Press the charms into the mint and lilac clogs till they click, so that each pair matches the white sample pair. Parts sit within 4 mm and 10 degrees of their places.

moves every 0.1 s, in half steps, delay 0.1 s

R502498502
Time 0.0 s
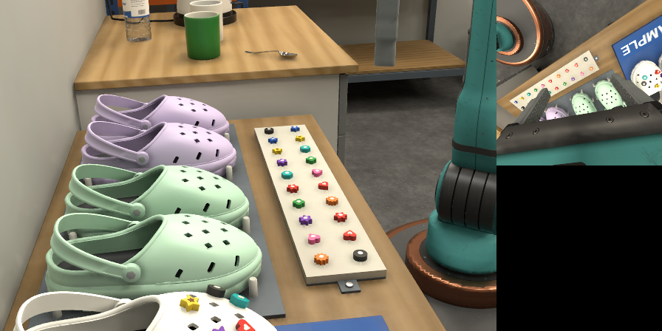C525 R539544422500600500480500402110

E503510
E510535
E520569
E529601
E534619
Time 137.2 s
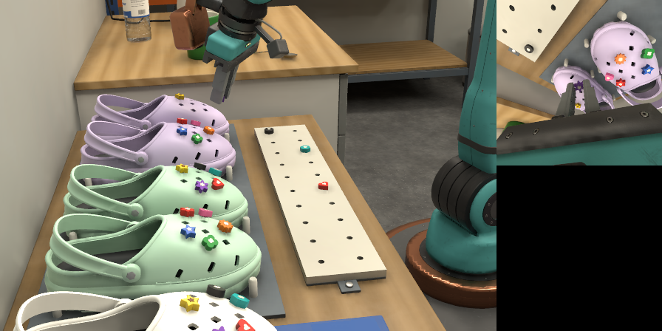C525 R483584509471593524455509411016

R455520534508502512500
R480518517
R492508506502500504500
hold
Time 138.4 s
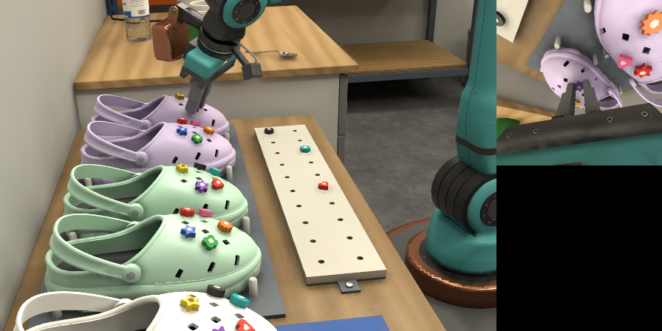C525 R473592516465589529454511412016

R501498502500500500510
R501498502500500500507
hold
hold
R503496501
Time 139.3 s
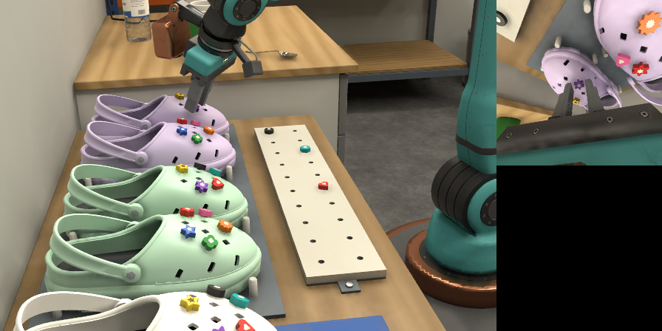C525 R474590515465589529454511412023

hold
R503498501
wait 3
R503498501501500502485
hold
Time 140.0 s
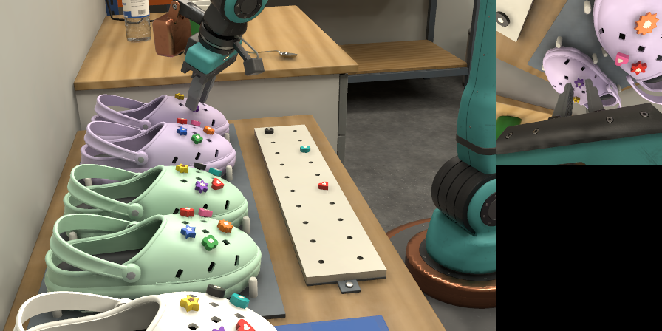C525 R474589515465589529454511412023

hold
hold
R501500502
R499508503
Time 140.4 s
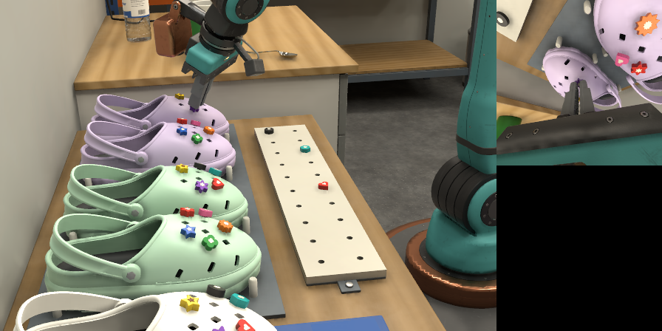C525 R474589515464589529454511412005

R497518504
R496530505
R496532505
R496532505
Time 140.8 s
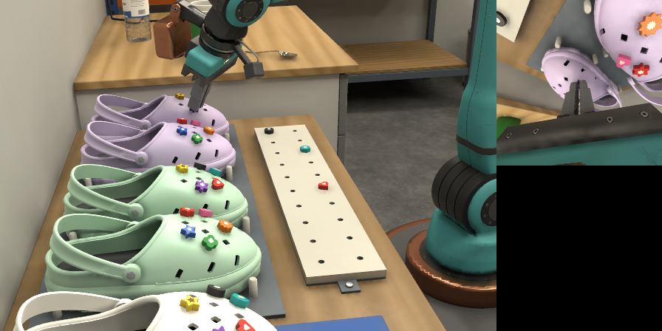C525 R474591515463588529454511412005

hold
hold
R504492498
R515460490498500496522
R541450465495500494500
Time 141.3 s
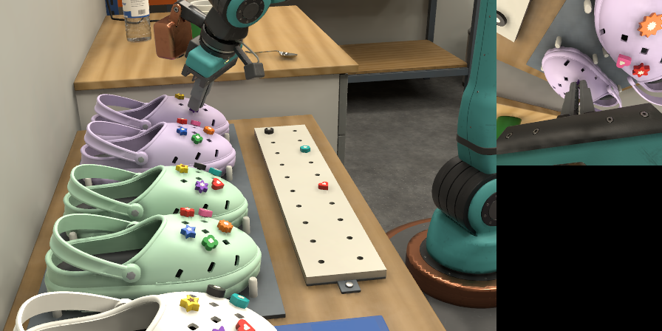C525 R474590515464588530454511412005

R571456441493498490500
R596484419490494485500
R606504408487492480500
R611516400483490475500
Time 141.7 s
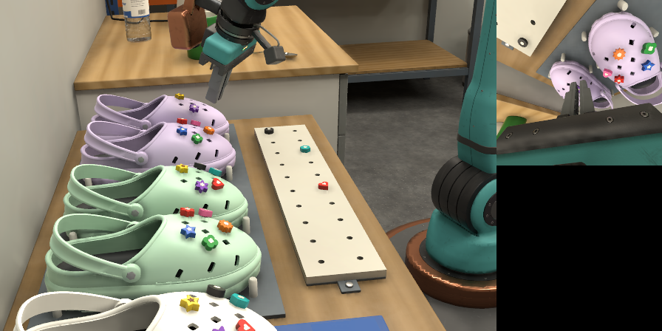C525 R485585505469591526457510411006

R613522398483490473500
R614526398480488472500
R615528398479488472500
R615532400478488472500
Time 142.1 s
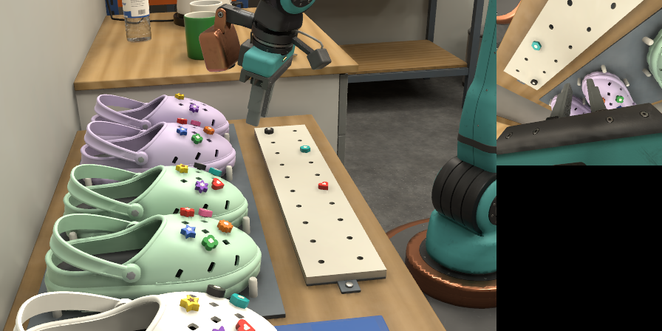C525 R504589488482597515464508407027

R611538402479490474500
R598546412483492476500
R583552426485494482500
R557552450489496487500
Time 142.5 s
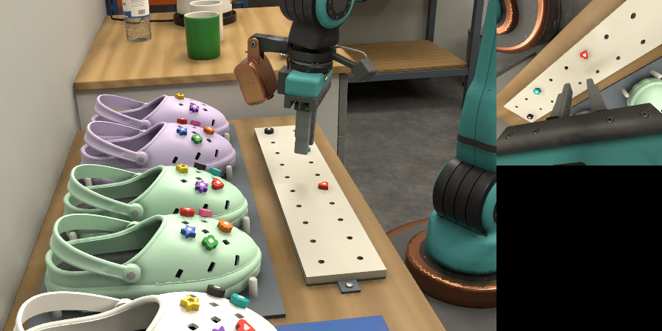C525 R522596472495600504470502405027

R535544472
R515528489
R507512496498498499500
hold
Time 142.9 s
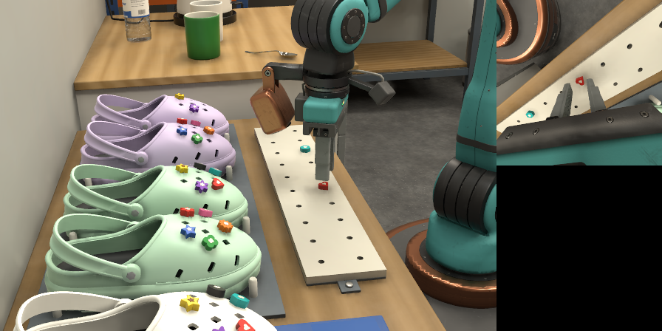C525 R527603467499600501471500404027

R502498501
hold
R502500501
R502514501500502500500
R502530501
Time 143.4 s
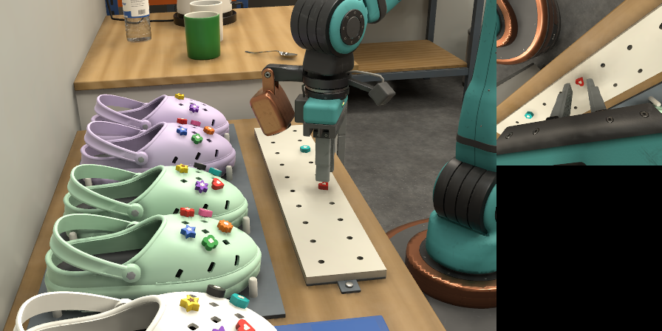C525 R528603467500600500472500404027

R501530502
R500518500500500500473
hold
hold
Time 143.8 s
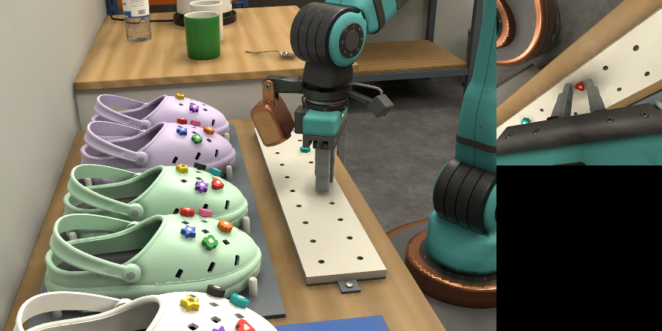C525 R527608467500600500471500404015

hold
R502494501
R501476502501498502500
R496452507501494504500
R479424527504480507500
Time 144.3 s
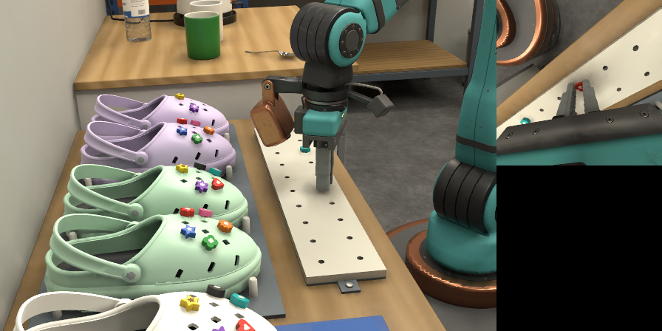C525 R527607467500600500471500404014

R457410554508468512500
R434416581513452517500
R421432597516444521500
R411452606521436523500
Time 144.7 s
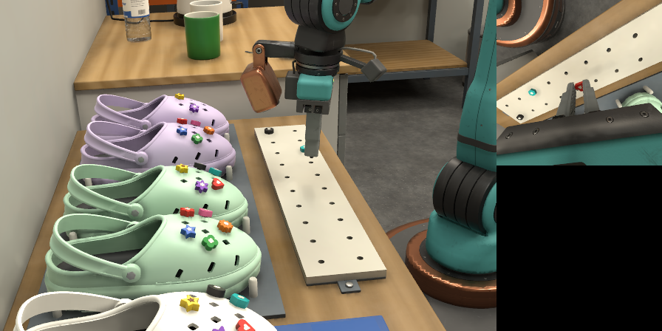C525 R521594474494600503487502401014

R408462610525434525500
R406472613529432524500
R404478613531434523500
R401484613532436520500
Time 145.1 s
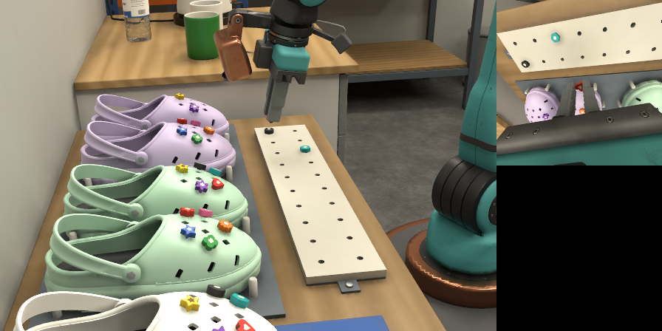C525 R506587492478597510524516404014

R403490610532442518500
R409500601529452513500
R421508586524462511500
R441518562517474507500
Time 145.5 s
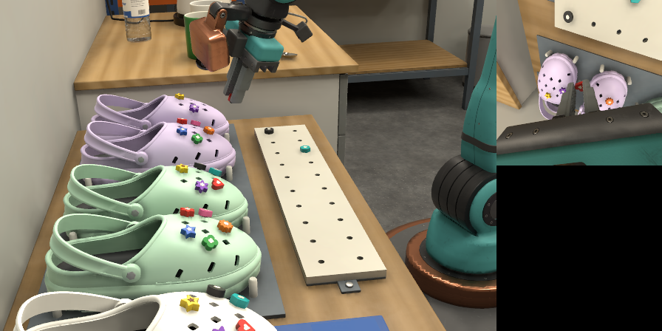C525 R489585511464592517553535422014

R462520539511484506500
R482516519
R492508509503498503500
hold
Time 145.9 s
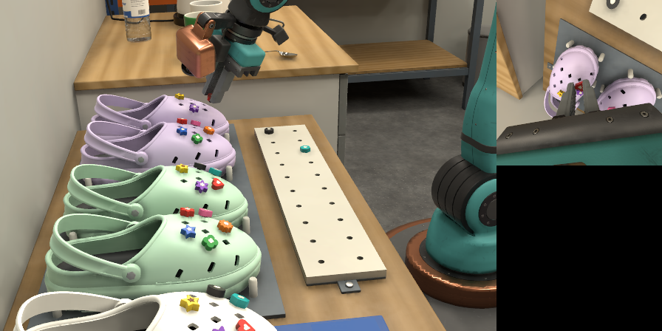C525 R481588519459589519560542432014

hold
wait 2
R496508499
R490518502
R487524502
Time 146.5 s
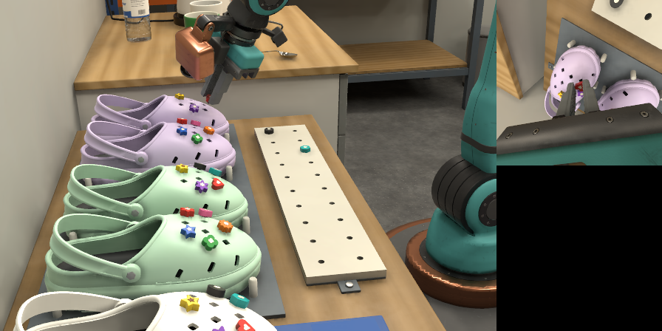C525 R480589519458589520560543433014

R492518503
R499508501
R504502498
hold
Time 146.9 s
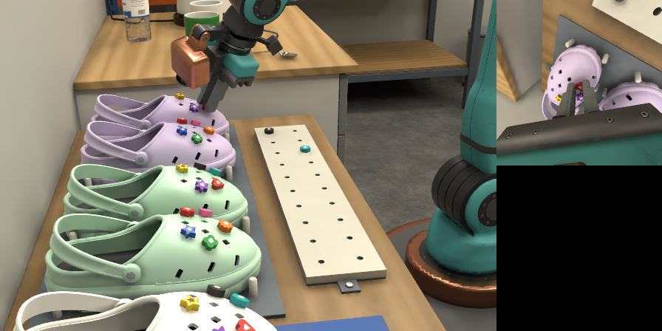C525 R478592520458589520560543433014

hold
R501498501
R501498501
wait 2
R501498501500500500510
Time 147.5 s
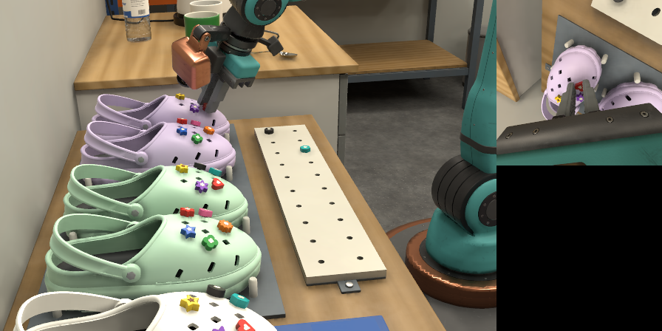C525 R478593520458589520560543433014

R501498501500500500507
hold
hold
R504494498
R507486498
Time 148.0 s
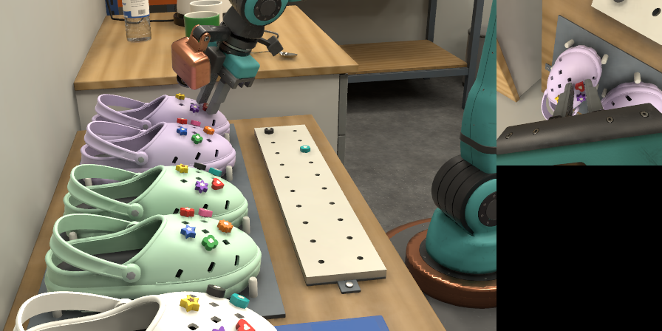C525 R478593520458589520560543433021

R508482497
hold
hold
hold
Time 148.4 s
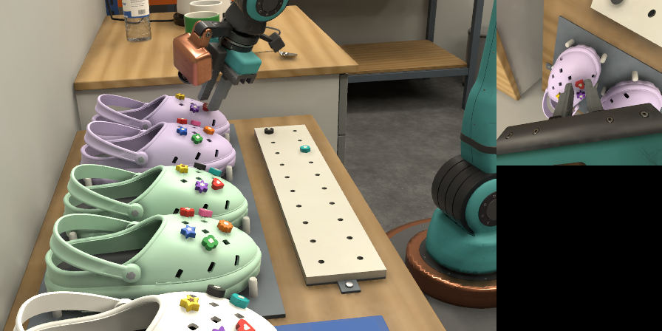C525 R479591519458589520560543433021

hold
R503498500500500500486
hold
hold
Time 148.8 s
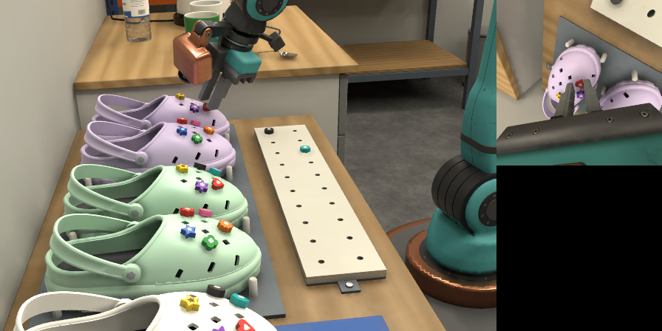C525 R479591519458589520560543433007

hold
R501500501
R499508501
R496520502
R495530503
R495534503
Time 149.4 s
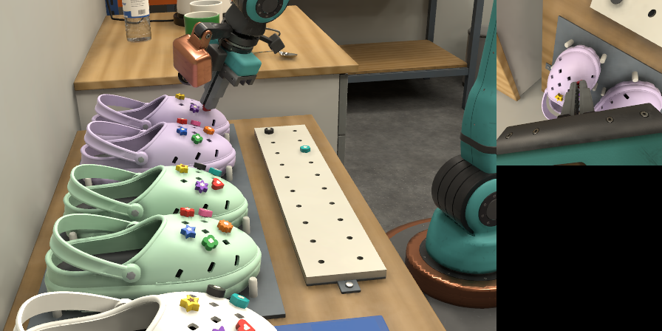C525 R479591519458589520560543433004

R495534503
hold
R493534502
hold
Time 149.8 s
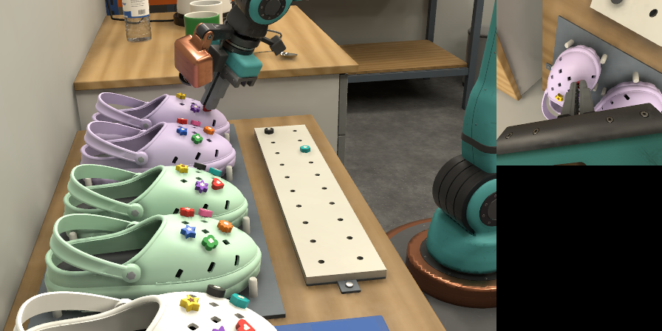C525 R479592519457588520559544433004

hold
R501494498
R515460492500500494523
R547452480496500489500
R589460469492500482500
R622494459487498472500
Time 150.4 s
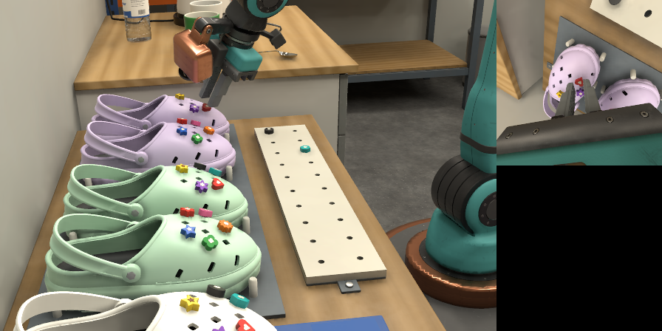C525 R481588518459589520560543432027

R636518453482496463500
R642534451480498457500
R641542452479498455500
R628554457481498459500
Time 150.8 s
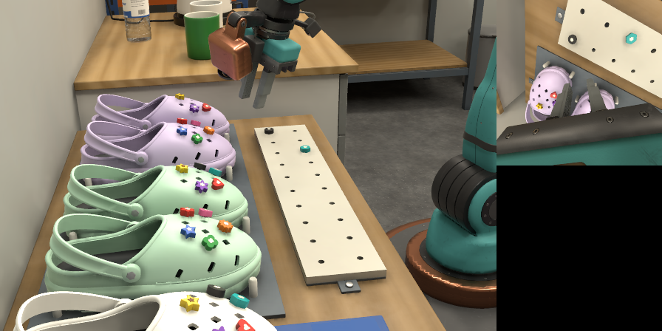C525 R502589511476596512567525430027

R606562463483498466500
R569562476487498476500
R540552486493500484500
R517530494497500491500
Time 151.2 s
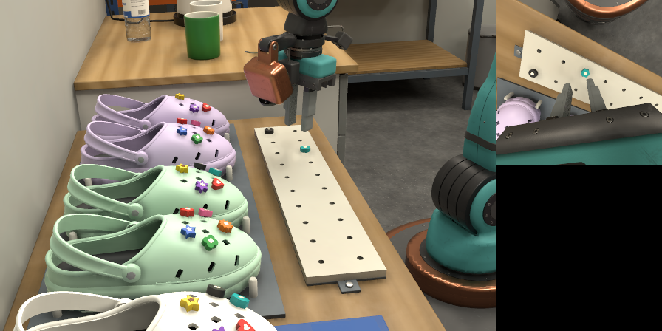C525 R521599504496600502571504430027

R507514499499500496500
hold
hold
hold
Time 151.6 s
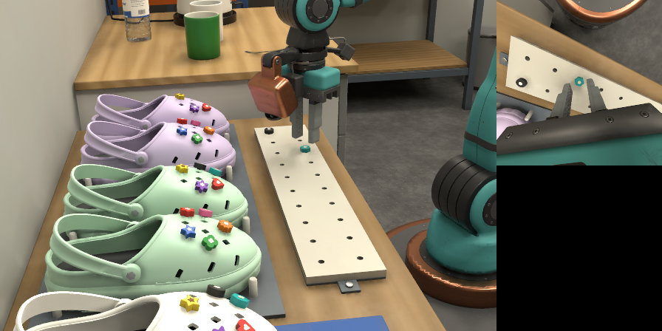C525 R523603503500600500571500430027

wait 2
R500516500500502500500
R500532500
R500534500
R501520499500502500473
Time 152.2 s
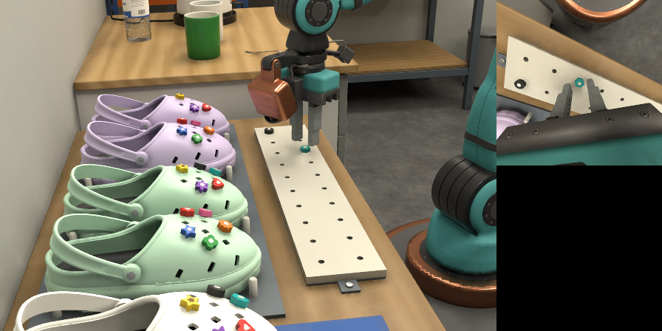C525 R523605503500600500571500429027

hold
hold
hold
R501494501
R500470503497502503500
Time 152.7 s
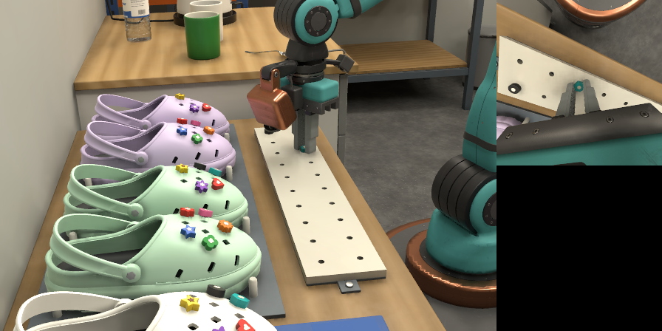C525 R523608503500600500570500429015

R493442507494506506500
R469412526487518513500
R439402549481530520500
R407412572471542525500
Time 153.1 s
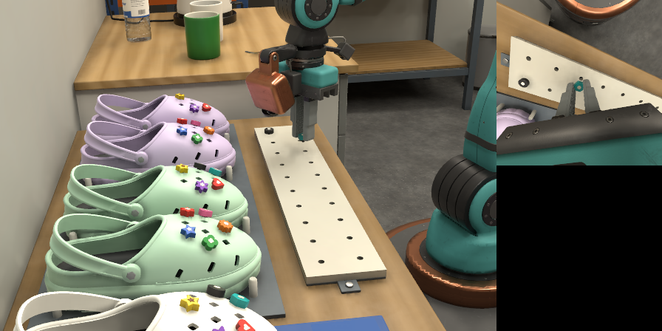C525 R521601504497600497568500426015

R390432586466548529500
R378456592460550528500
R372470595460550527500
R373486589461546522500
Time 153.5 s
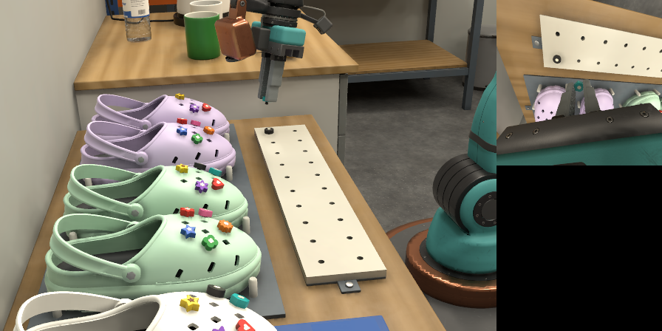C525 R504588517480596481547492412015

R382498578466538518500
R407512553476526512500
R436522528485516508500
R469520508
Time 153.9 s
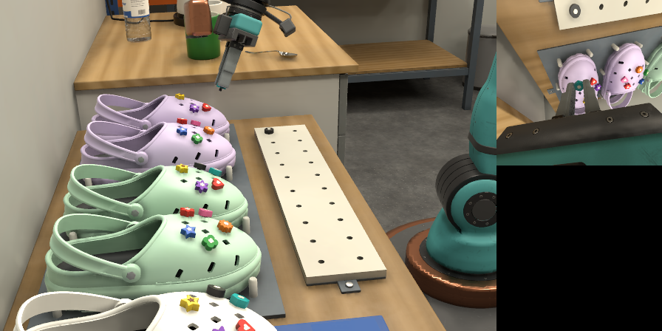C525 R483586531464588468527476407015

R487512501497504503500
R498502499
hold
hold
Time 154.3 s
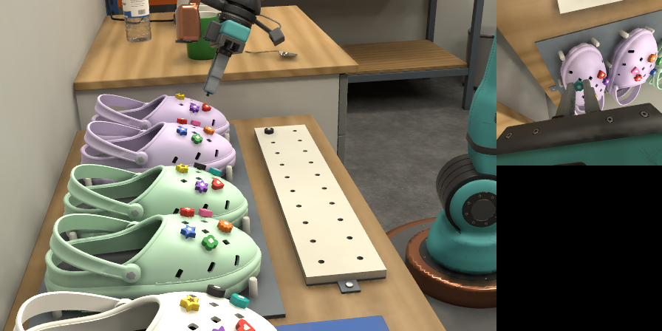C525 R479589532461586466524474406015

hold
hold
R500498498
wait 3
R497508495
R494518490
